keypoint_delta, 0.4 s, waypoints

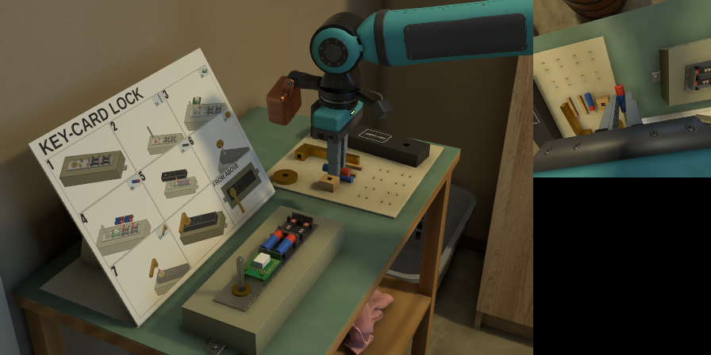R 112 610 1096, 0 100 0, -47 0 -89, 13. Camera 701, -1 50 87, 100 2 0

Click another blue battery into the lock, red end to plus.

R455490432479500489520500508
